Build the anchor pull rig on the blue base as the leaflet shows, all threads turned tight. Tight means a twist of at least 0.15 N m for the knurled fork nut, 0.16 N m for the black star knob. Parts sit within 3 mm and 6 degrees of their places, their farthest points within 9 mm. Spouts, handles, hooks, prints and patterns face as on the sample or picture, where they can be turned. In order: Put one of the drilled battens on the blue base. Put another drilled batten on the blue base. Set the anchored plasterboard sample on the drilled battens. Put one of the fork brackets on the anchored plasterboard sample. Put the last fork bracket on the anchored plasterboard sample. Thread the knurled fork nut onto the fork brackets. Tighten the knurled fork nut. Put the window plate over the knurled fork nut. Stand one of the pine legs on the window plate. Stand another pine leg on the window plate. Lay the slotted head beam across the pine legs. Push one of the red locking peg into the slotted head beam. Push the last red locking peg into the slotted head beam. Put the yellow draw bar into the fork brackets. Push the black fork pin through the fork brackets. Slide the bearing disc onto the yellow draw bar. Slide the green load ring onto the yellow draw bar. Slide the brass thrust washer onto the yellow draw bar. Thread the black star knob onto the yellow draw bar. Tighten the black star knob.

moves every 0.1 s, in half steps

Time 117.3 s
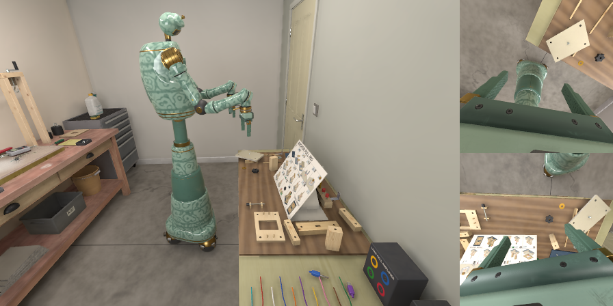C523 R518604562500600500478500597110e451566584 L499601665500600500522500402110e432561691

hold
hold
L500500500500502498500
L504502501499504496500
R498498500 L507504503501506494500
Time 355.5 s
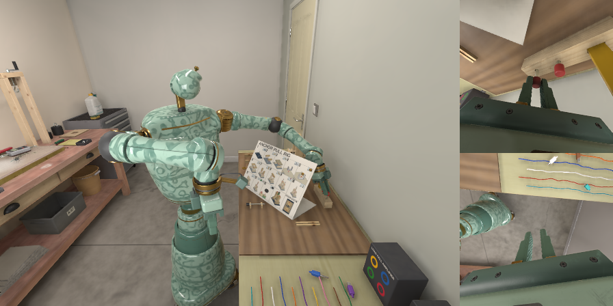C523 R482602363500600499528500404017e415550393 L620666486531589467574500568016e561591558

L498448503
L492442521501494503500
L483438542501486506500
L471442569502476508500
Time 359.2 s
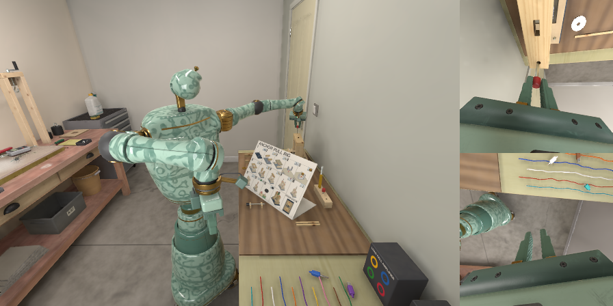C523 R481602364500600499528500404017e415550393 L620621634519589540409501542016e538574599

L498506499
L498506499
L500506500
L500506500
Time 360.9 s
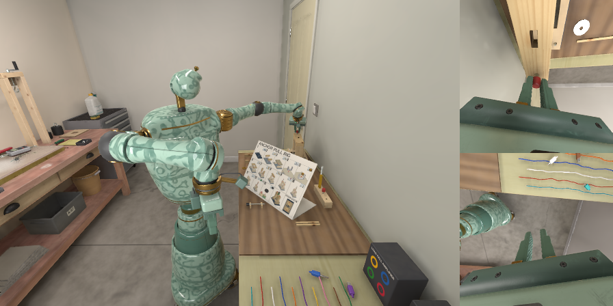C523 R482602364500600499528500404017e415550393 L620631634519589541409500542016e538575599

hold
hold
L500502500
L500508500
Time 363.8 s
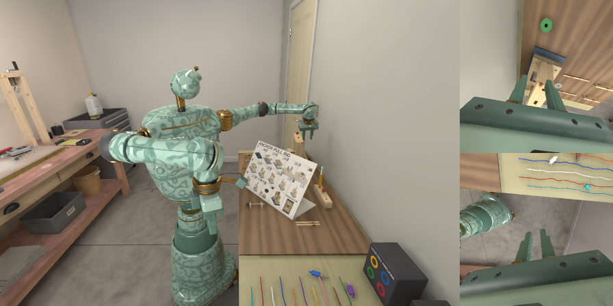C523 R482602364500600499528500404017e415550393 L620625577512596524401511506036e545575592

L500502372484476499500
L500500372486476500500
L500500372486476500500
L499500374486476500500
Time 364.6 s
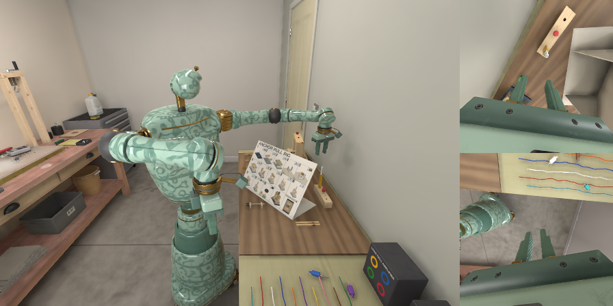C523 R482602363500600499528499404017e415550393 L620626520504600506406506466036e560579564

L500526382488478504500
L499550393488480504500
L499578419492484502500
L500604455496492500500
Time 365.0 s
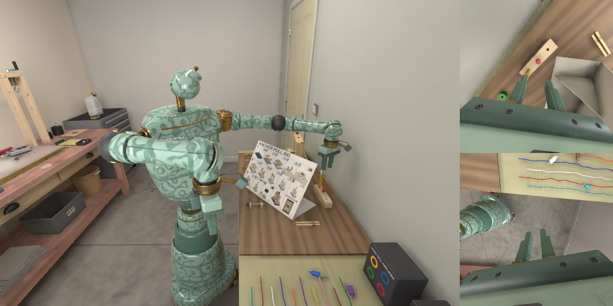C523 R482602363500600499528500404017e415550393 L620637501500600500411500454036e563585546

L499614483
L501610498498500499500
L501590503
L500564504
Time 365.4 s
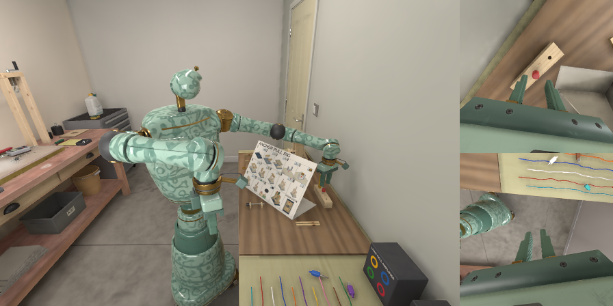C523 R482602364500600499528500404017e415550393 L620660498500600499412499453036e561596540

L500536504
hold
hold
hold
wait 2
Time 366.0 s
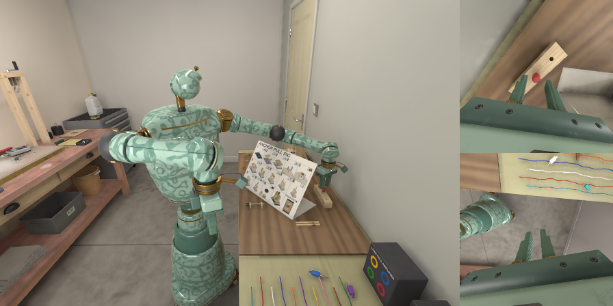C523 R482602363500600499528500404017e415550393 L620665498500600499412500453036e561598540

L499510502
L499522502
L500526500
L500524500
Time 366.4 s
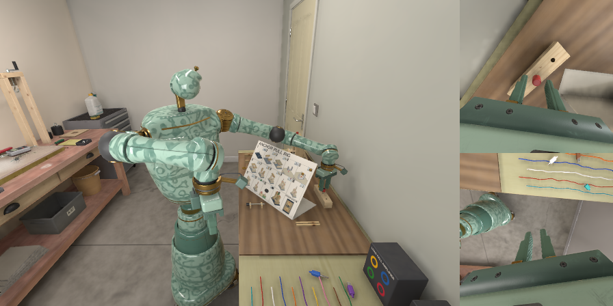C523 R482602364500600499528500404017e415550393 L620669498500600499412500453036e560600538

L499514502
hold
hold
hold
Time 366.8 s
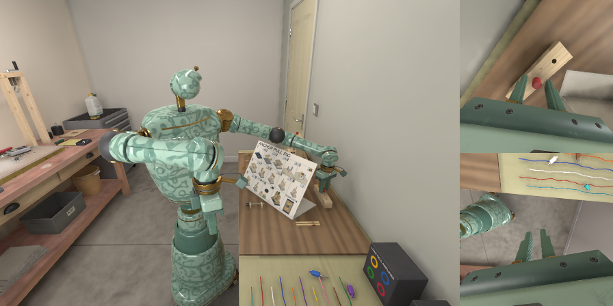C523 R482602364500600499528500404017e415550393 L620671499500600499412500453036e560601537

L500498500500500500464
hold
hold
hold
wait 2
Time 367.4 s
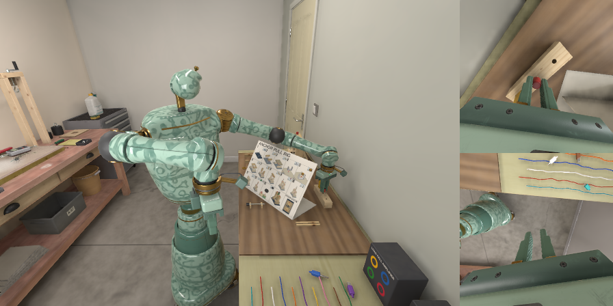C523 R482602363500600499528500404017e415550393 L620670498500600499412500453016e560601537

L498480499
L498462499
L499452502
L499444502
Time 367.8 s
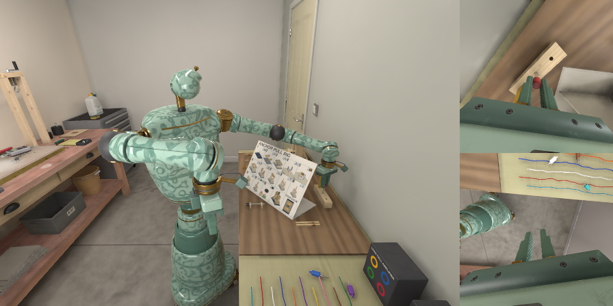C523 R481602364500600499528500404017e415550393 L620662498501600499412500453016e561598540

L499426502
L499410502
L500394504500498500500
L499384513500496500500
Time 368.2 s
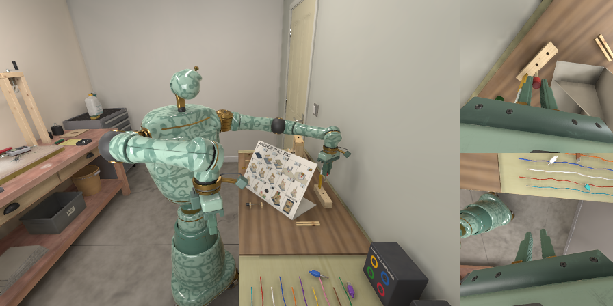C523 R482602363500600500528500404017e415550393 L620641499501600499412500452016e563589545

L497384531499492502500
L496392552501486503500
L494412577502480501500
L493436597500474500500
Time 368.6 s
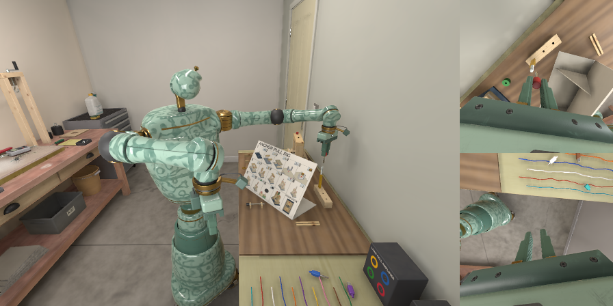C523 R482602363500600500528500404017e415550393 L619621510501600499417500444016e563579555

L493462613500470500500
L492482622502468501500
L491494624501466503500
L491498624499466502500
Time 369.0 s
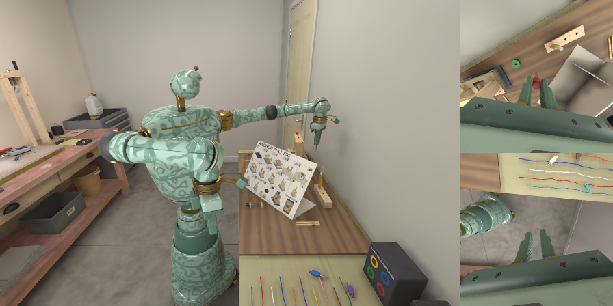C523 R482602364500600500528500404017e415550393 L617616539501600499436499423016e557576574

L492498622500468500500
L492498622502468501500
L492500622502466501500
L492500622501466498500
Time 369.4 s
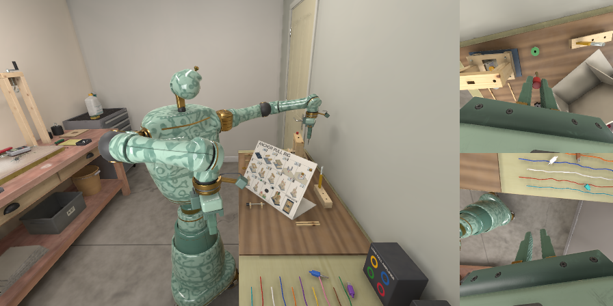C523 R482602363500600500528500404017e415550393 L616616567501600499457499410016e549575588

L491500624501468498500e468500544
L492500622500468500500
L492504611500470500500
L493508595503476499500
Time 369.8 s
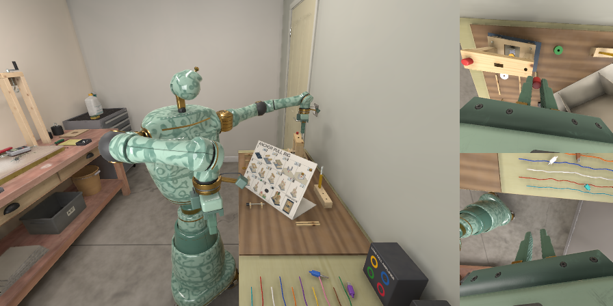C523 R482602364500600499528500404017e415551393 L614617592501600499480499402016e542574595

L496522556503486499500
L498532518500494500500
L501522503
hold
